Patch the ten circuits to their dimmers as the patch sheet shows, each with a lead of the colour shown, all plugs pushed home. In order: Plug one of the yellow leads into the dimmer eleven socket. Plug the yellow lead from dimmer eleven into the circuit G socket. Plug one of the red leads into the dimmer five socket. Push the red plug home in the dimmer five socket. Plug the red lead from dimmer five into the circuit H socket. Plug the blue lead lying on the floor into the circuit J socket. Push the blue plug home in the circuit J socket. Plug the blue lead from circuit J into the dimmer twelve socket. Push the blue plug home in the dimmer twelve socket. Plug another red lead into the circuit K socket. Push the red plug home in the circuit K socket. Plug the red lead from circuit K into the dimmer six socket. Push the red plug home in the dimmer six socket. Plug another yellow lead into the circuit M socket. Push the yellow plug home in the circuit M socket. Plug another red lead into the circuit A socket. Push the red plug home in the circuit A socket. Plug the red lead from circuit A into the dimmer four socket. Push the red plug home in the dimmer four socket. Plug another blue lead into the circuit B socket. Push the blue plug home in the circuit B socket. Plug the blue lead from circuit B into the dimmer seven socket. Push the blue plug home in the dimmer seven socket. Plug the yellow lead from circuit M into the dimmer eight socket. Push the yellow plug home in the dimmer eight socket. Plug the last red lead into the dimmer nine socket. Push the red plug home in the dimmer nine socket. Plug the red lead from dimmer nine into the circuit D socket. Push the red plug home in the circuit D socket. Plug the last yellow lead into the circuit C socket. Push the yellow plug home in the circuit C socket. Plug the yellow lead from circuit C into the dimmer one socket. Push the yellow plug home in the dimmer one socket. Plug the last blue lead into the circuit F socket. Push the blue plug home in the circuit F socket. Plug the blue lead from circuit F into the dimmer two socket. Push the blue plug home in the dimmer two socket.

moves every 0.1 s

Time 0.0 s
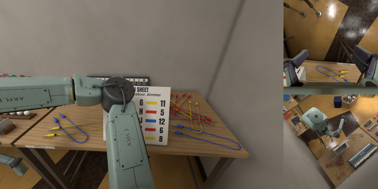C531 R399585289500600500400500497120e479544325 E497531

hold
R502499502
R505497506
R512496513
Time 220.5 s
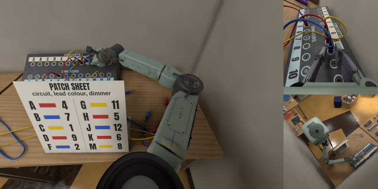C547 R420585404421541544522452585025e543573327 E498547

R497494497
R495488494
R493485492
R493484492
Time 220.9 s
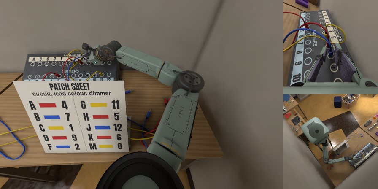C547 R417580401421541545522452585022e542569327 E498547

R493485493
R494486494
R496491496
hold
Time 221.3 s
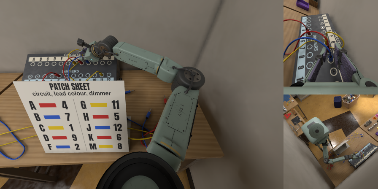C547 R415575399421542545522452585022e541565327 E498547

hold
R500500499500500500488
hold
hold
hold
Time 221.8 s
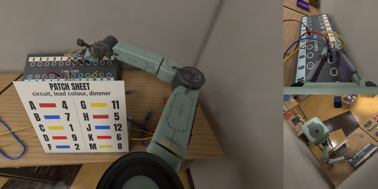C547 R415575399421542545522452585015e541565327 E498547

hold
hold
R500501501
R501503502
R501506503
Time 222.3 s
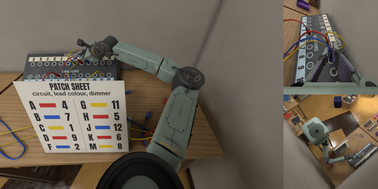C547 R415575399421541545522452585010e541565327 E498547

R502509505
R502512506
R502515507
R502519510
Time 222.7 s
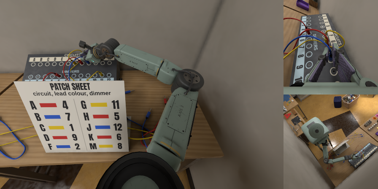C547 R415577400420540544522451584010e541568328 E498547

R502522512
R501523512
R501518508
hold
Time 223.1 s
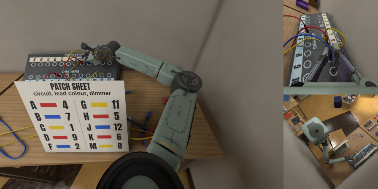C547 R415579402419539545522450584010e540570328 E498547

hold
R501511505
R500506502
R500503501
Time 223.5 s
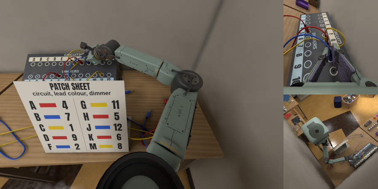C547 R415579401420540545522451584010e541569328 E498547

R500501500498500499519
hold
hold
R501501502500501499500
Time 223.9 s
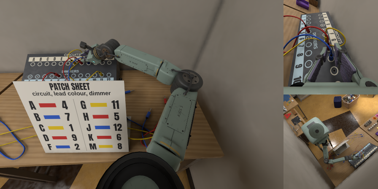C547 R416579401420541544522452585025e541569328 E498547

hold
hold
R500499499
R504498497
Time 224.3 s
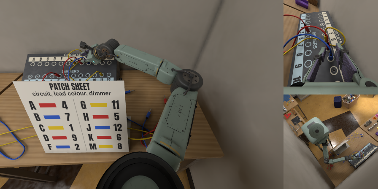C547 R416579401421542544522452585029e540568327 E498547

R510495495
R519492492
R528489487
R538486483499500499500
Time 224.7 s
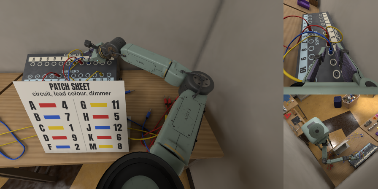C547 R424576397421542545522452585029e548567323 E498547

R545483480499500496500
R545483479497501489500
R542483479495502483500
R536484480494502478500
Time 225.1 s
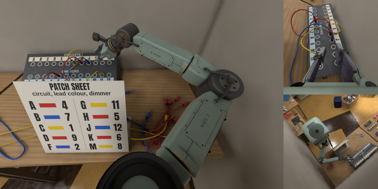C547 R445567387431558544516453587029e559558312 E498547

R532485481493502475500
R529486482492502475500
R528488481492502475500e485467497
R528489478492502475500e483481505
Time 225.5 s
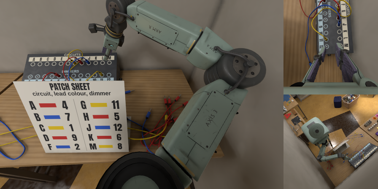C547 R456562380455580539504458591029e555540308 E498547

R527493477492501475500e482488509
R522502478493499474500e480493513
R517511480494497473500e477496516
R510520485496496474500e477493513
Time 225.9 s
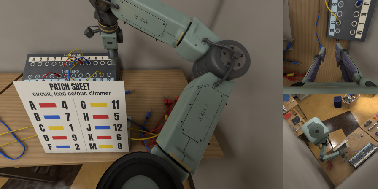C547 R466563370488595529489469595029e548537312 E498547

R506528488497495474500
R504535491499494475500
R503542493500494477500
R502547496500496483500
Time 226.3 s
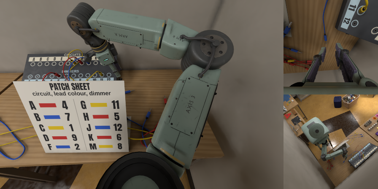C547 R468580365524593528470480593029e539533316 E498547

R502548497500498489500
R501542498500499494500
R500531499
R500522499
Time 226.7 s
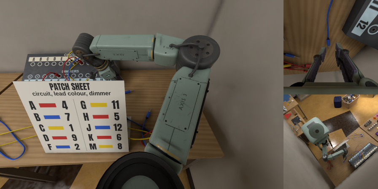C547 R469596365531591528468482593029e536537320 E498547

R500515500
R500508500
R500503500
R500501500
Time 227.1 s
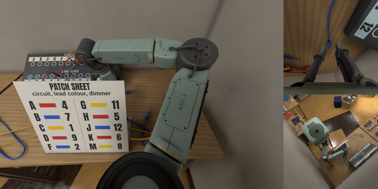C547 R469600365530591528468482593029e536539321 E498547

hold
hold
hold
R503503501503500497500
R505507501506501495500
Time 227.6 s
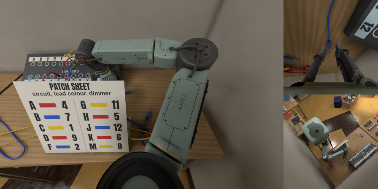C547 R469601365532590529468481593029e536539321 E498547

R505509501509502492500
R505510502511502490500
R505512502512502490500
R505515502511502491500
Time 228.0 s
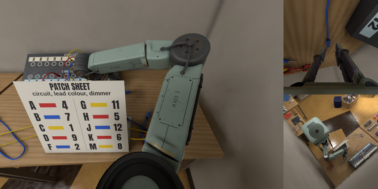C547 R472606366544580541467472590029e531537323 E498547

R505519502506501494500
R505522501
R504519501
R502512501500500500500
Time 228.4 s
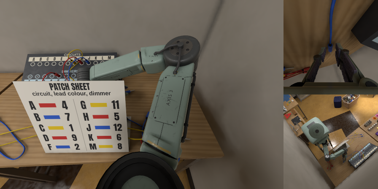C547 R474614366549575545466469589029e528539325 E498547

R501505500
R500503500500500500472
hold
R500502501500500501500
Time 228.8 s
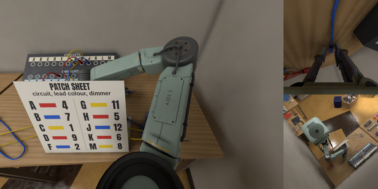C547 R474615366550574545466469589025e528540326 E498547

hold
hold
hold
hold
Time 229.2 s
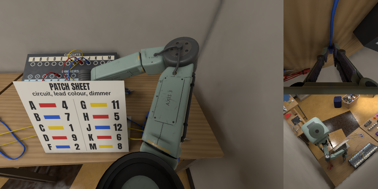C547 R474615366549574545467469589015e528540326 E498547

hold
R500495500
R500488500
R501477499499499501500
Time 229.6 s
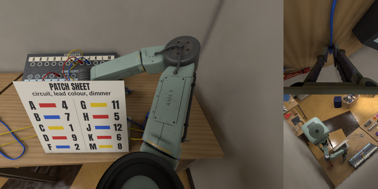C547 R474614366549575545466469589015e529539325 E498547

R502468498496498502500e514490489
R504463497490495506500e528504489
R505463497485492510500e536512488
R506468497481491513500e533511487
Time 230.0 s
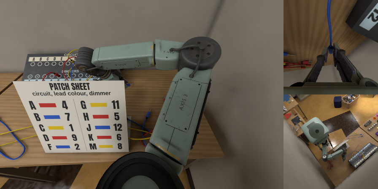C547 R475599365541582539463475590015e539539319 E498547

R506475496479490514500e526510489
R505480496479491514500e520508491
R504483496479492515500e514511495
R503484495478492515500e509517501
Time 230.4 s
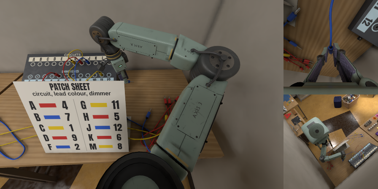C547 R477588363513598512453496588015e548543315 E498547

R504485495478493516500e505517504
R503485496478495516500e503510502
R503485496478497516500e500500500
R503484495478499517500e500502501
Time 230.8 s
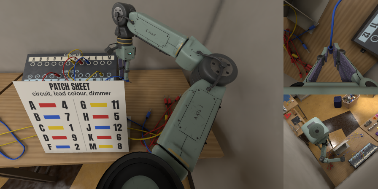C547 R479581361488597479444511582015e550547316 E498547

R502483495480501517500e502502499
R501483496481504518500e505506498
R500482496483507519500
R498482497487512520500
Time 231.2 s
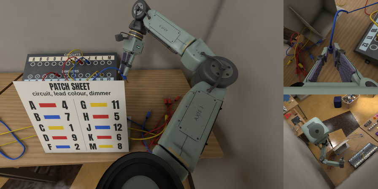C547 R479573359461580455445518581015e552551316 E498547

R495483499492516520500
R492483500497520519500
R490486501502521516500
R487489503507522514500e529519473
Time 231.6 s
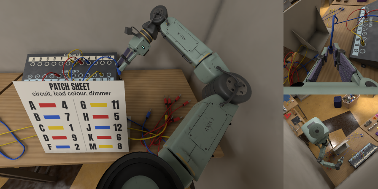C547 R477566359432564464462511592015e564559307 E498547

R485491505511522512500e527517471
R483492506515522510500e525511469
R481494507518521507500
R480497508520519505500
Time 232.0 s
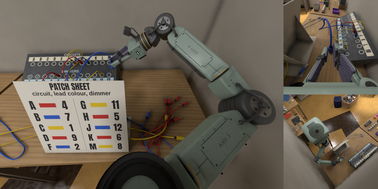C547 R469562362416554505497486599015e574564295 E498547

R478500510521517503500
R475503512521515502500
R473506512520512501500
R475512512515508500500
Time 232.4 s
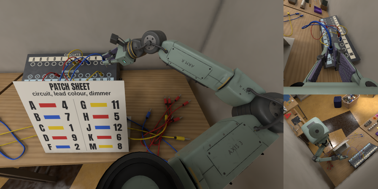C547 R458563367420545539519458589015e576557288 E498547

R481517512508504499500
R489517510
R495513507
R498508504501500500500
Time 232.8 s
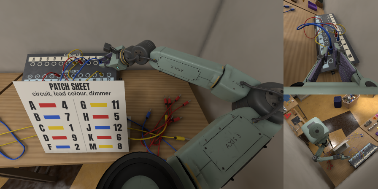C547 R453570371421543545522452585015e574553291 E498547

R499504502
hold
hold
hold
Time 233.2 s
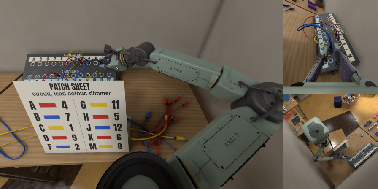C547 R452571372421542545522451584015e573553291 E498547

hold
hold
hold
hold
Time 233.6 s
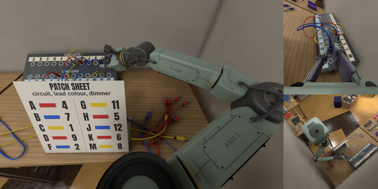C547 R452571372421542545522451584015e573553291 E498547

hold
hold
R500503502
R499507504499501499500
